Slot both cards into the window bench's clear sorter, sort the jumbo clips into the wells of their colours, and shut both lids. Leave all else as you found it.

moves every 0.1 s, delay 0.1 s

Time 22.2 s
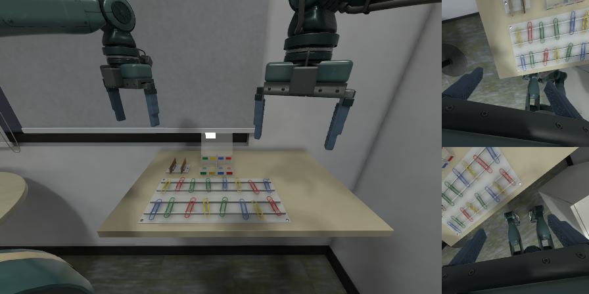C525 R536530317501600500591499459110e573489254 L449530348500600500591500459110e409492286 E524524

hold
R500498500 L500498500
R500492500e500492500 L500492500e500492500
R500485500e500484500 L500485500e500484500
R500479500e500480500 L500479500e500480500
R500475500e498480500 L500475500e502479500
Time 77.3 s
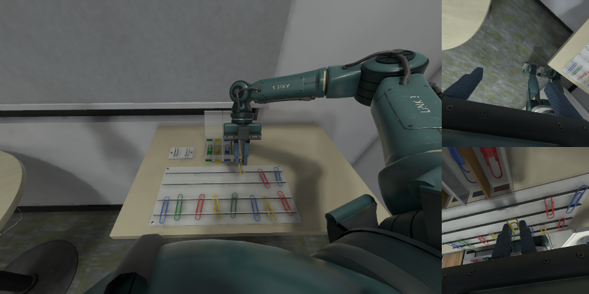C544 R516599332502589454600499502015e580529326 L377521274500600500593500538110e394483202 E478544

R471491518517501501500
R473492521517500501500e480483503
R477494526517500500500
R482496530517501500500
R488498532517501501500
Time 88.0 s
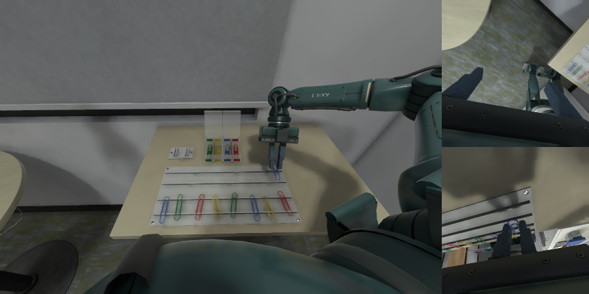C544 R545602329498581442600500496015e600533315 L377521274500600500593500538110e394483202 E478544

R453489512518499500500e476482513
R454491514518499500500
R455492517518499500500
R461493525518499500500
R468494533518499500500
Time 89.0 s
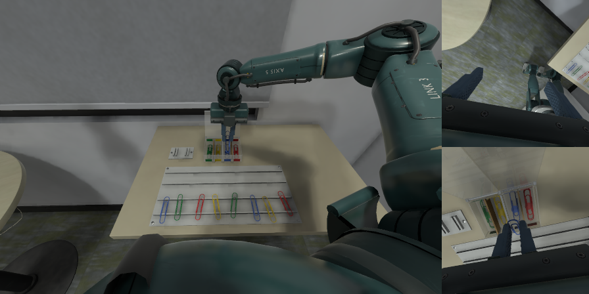C544 R509594354501600500600499501015e576521325 L377521274500600500593500538110e394483202 E478544

hold
R500510499500501501500
R499519499
R500521500
R500517500500500500513
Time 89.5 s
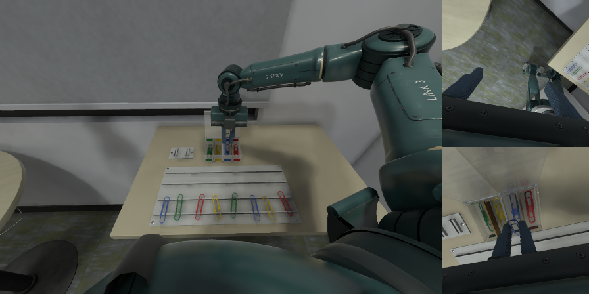C544 R509598354500600500600500500015e576523326 L377521274500600500593500538110e394483202 E478544

R500510500
R500503500
hold
R499498499499500500500
R494489492498500500500
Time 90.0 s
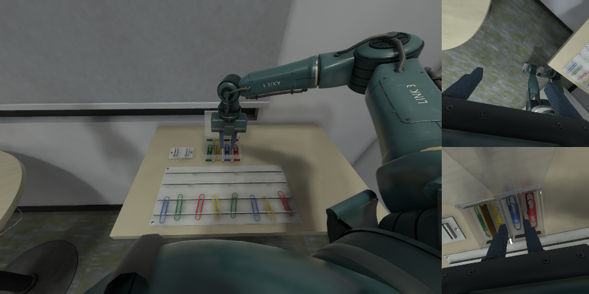C544 R509603354500600500600500500028e575525327 L377521274500600500593500538110e394483202 E478544

R486481483496500500500
R477487473492499500500
R471499466488499499500e475499506
R468505462487500499500
R467506462487500500500
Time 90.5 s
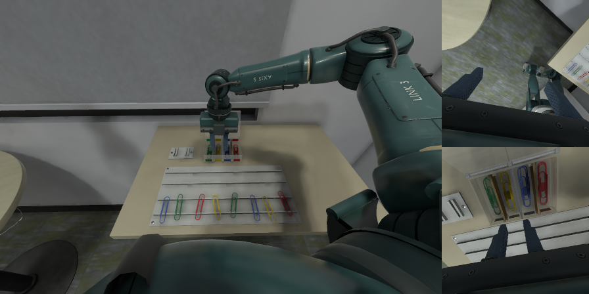C544 R499598343500599488600500501028e568523328 L377521274500600500593500538110e394484202 E478544

R468506461486499500500
R468505462486499500500
R468505462486499500500e469513503
R468506462486500500500e469512501
R467506463487500500500
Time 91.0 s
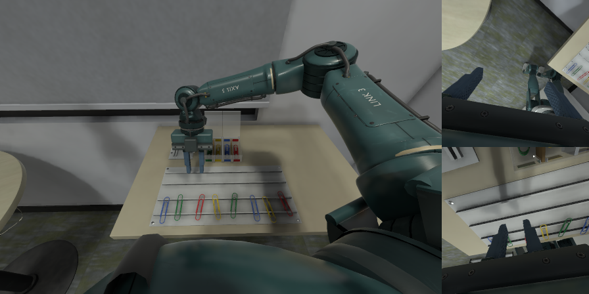C544 R481602322501593463600499502028e552529331 L377522274500600500593500538110e394484202 E478544

R468505463487500500500
R471505466488500500500
R475504470489499500500
R485502482
R495501494498500501500
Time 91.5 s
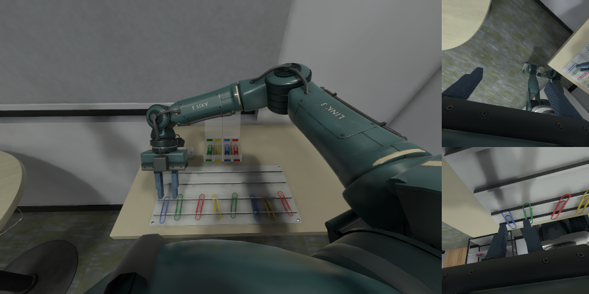C544 R465604303502582442600499503028e536538329 L377521274500600500593500538110e394483202 E478544

hold
hold
hold
hold
R500499501
hold
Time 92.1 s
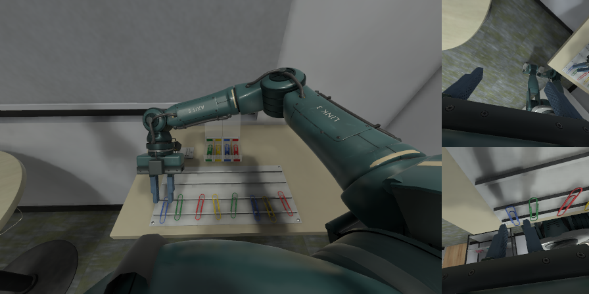C544 R463605301502581441600500503028e535539329 L377521274500600500593500538110e394484202 E478544

R500500501
hold
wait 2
R499507500
R498514500500499499500
R498515500
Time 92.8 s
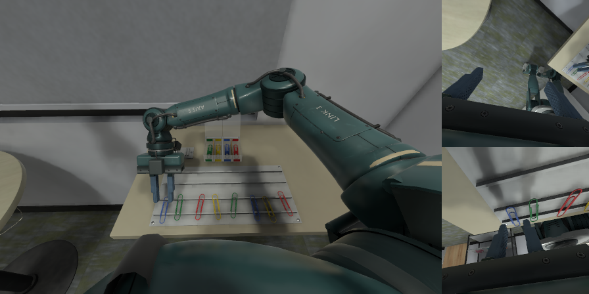C544 R463606302501581441600500503028e534540329 L377521274500600500593500538110e394484202 E478544

R499512501
R500507500
R500502500
hold
R500500500500500500485
hold
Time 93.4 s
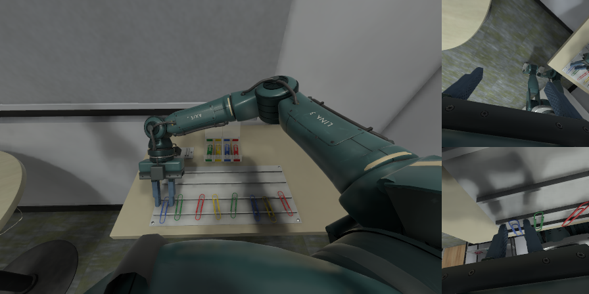C544 R463611302503581441600499504028e533543329 L377521274500600500593500538110e394484202 E478544

hold
hold
R500497501
R502486502
R506476505501500500497e508482502 Le500500500
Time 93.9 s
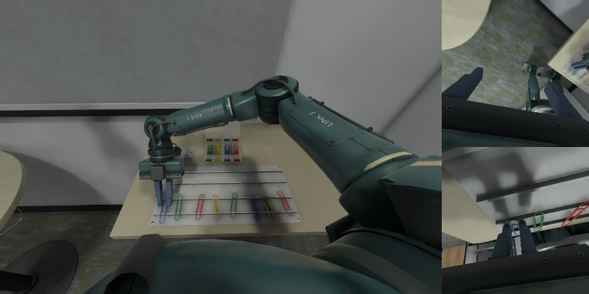C544 R463610302503581441600499504015e533543329 L377521274500600500593500538110e394484202 E478544

R517476514505500501500e519475504
R529482524509500501500
R535488529511500500500
R536492531512501500500
R537493532512501500500
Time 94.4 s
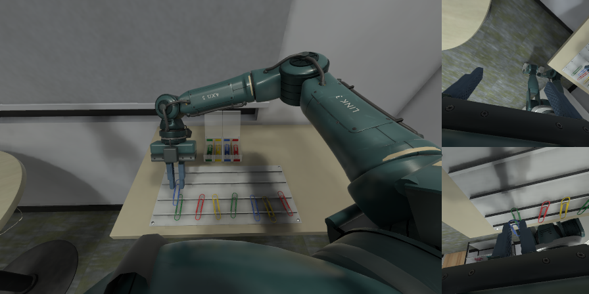C544 R474600311502587451600500504015e545532331 L377521274500600500593500538110e394484202 E478544

R537493532512500500500
R537494532512500500500e534484495
R536494531512501500500
R533494533512501500500
R532495536513501500500
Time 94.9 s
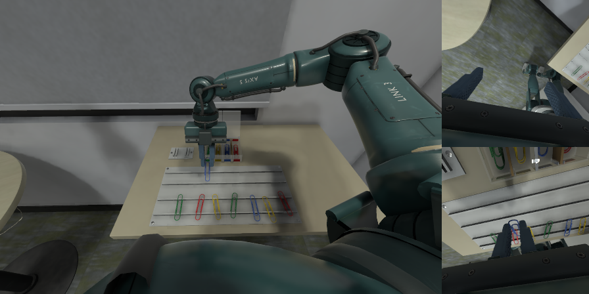C544 R494596329501596472600500502015e565524329 L377521274500600500593500538110e394484202 E478544

R526496539513500500500
R520497543512500500500
R514499543511501500500e506495497
R509500537510501500500e501497499
R504499522
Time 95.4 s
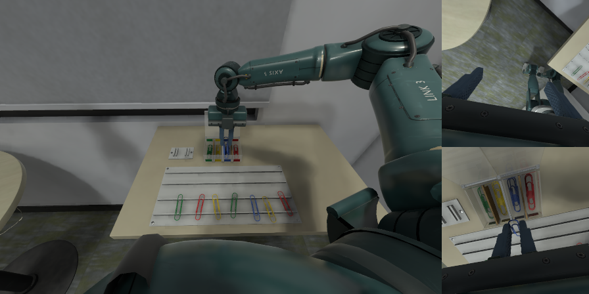C544 R508594352500600497600500501015e576521326 L377521274500600500593500538110e394484202 E478544

R501500507502500500500
hold
R500500499
R500502499
R500510499
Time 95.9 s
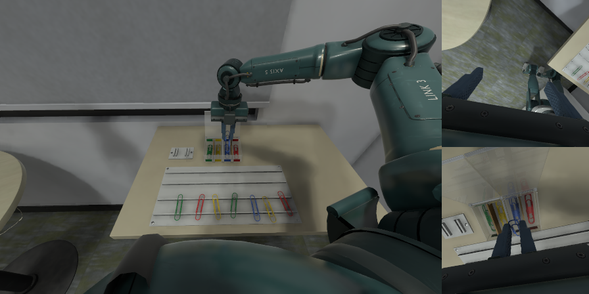C544 R509594356500600500600500501015e576522326 L377521274500600500593500538110e394484202 E478544

R499519499
R499521500
R500518500500500500513
R500510500
hold
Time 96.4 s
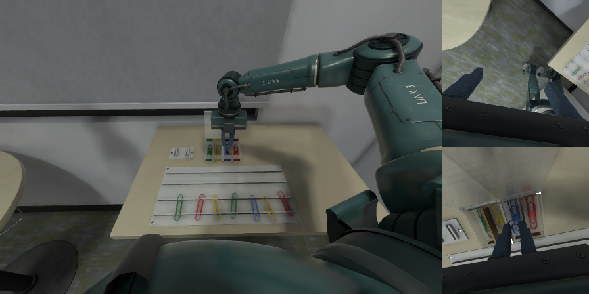C544 R509602356500600500600500501016e575525327 L377521274500600500593500538110e394484202 E478544

hold
R499498498499500500500
R494489490497500500500
R486481479494500500500
R478487467489499499500
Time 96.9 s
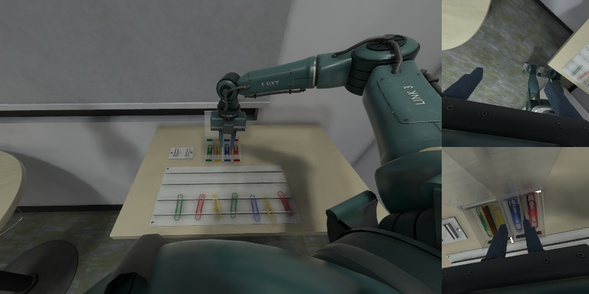C544 R508601354500600498600500501028e574525327 L377521274500600500593500538110e394484202 E478544

R473500459485499499500e476502506
R470507455483499499500e475505506
R470507455483500500500e474510506
R470506454482500500500e473515506
R470506455482499500500e472517505
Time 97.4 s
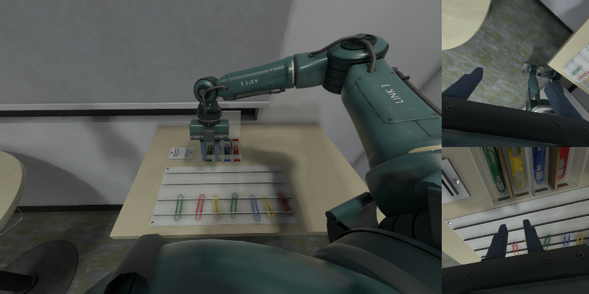C544 R493600332501596472600499502028e562526330 L377521274500600500593500538110e394483202 E478544

R470506456483499500500e472517503
R471506455484499500500e471520502
R473505459485500500500e475520500
R476505465486500500500e476519499
R486503479491500500500e485512499
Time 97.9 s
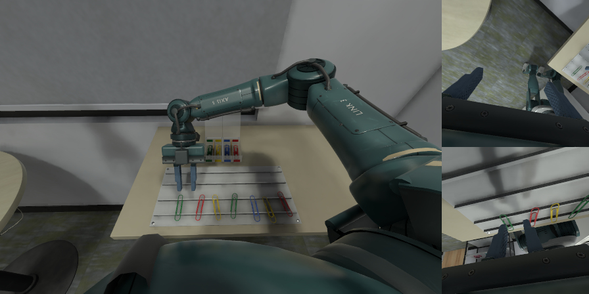C544 R477603308502582443600500503028e547536331 L377521274500600500593500538110e394483202 E478544

R495500493
hold
hold
R500508502500499500500
R500515503
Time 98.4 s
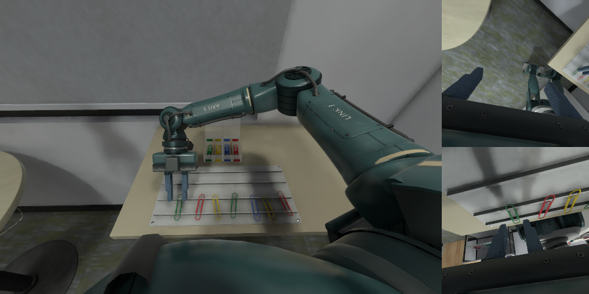C544 R473604302502578437600500503028e543539331 L377521274500600500593500538110e394484202 E478544

R500515502
R500512501501500501500
R500507500
hold
hold
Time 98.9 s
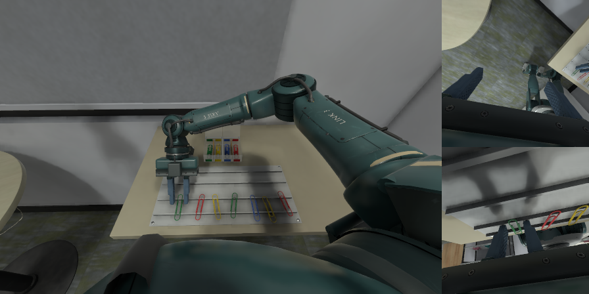C544 R473611303502578437600500504028e542543331 L377521274500600500593500538110e394484202 E478544

R500500500500500500485
hold
hold
hold
R501492502500500500497
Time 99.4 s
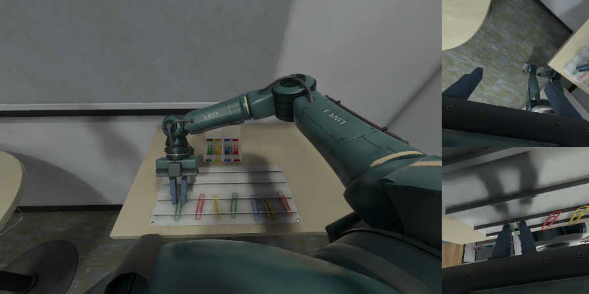C544 R473611303502578437600500504015e542543331 L377521274500600500593500538110e394484202 E478544

R503479505501500500497
R508473515506500500500
R515477530513500500500
R521483541517501500500e522470499
R523488544517501500500
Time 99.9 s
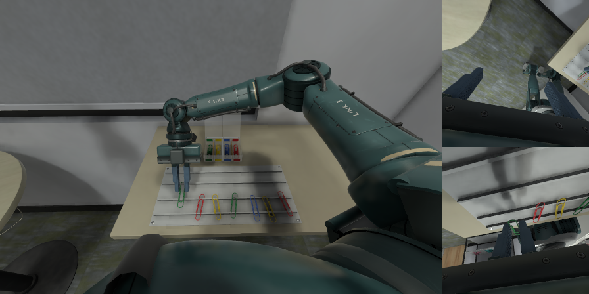C544 R477601310502584446600500504015e547535331 L377521274500600500593500538110e394484202 E478544

R522490546518501500500
R521491546518501500500
R519492547518501500500
R515494549518501501500
R510497548517500501500e507489497
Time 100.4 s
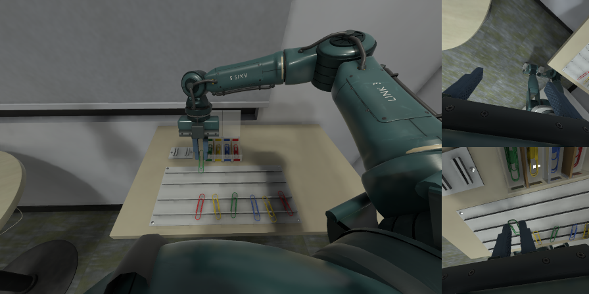C544 R488595336501597477600500502015e559524330 L377521274500600500593500538110e394483202 E478544

R507499545516500500500
R503499533512501500500
R501500515
hold
hold
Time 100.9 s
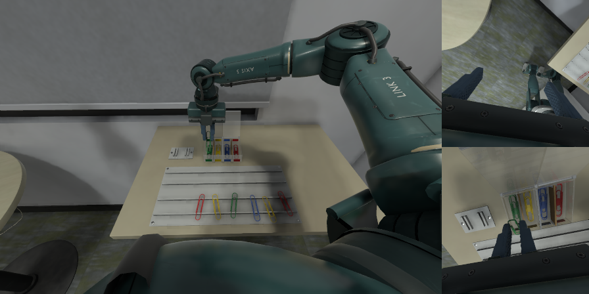C544 R492594355500600500600500501015e560521329 L377521274500600500593500538110e394484202 E478544

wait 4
R499500499
hold
hold
hold
R501510500
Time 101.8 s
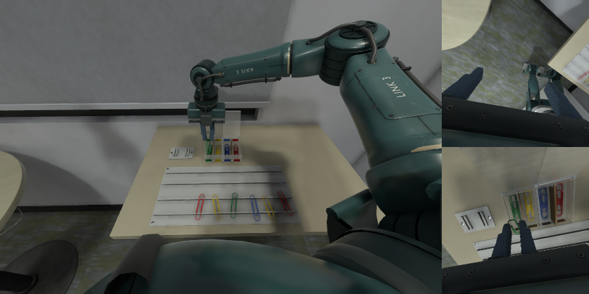C544 R492594355500600500600500501015e560521329 L377521274500600500593500538110e394484202 E478544

R501519501
R500521501
R500518500501500500513
R500510500
hold
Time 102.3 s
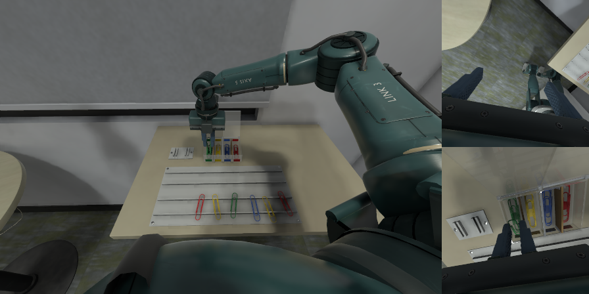C544 R492602355500600501600500501017e559525330 L377521274500600500593500538110e394484202 E478544

hold
R500498498499500500500
R499489490497500500500
R499481481493501500500
R498488469489502500500
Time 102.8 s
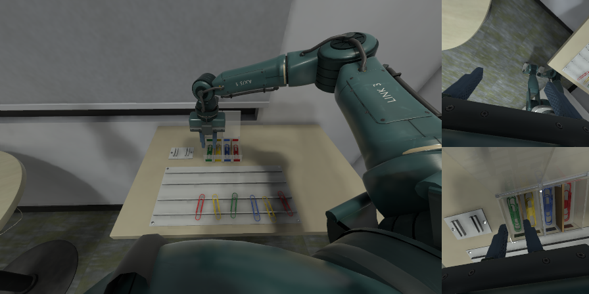C544 R492600352500600497600500501028e560524329 L377521274500600500593500538110e394483202 E478544

R497500460485502500500
R497506456482503501500e503507501
R498506455482503501500
R498506456483503501500
R497506456483503501500
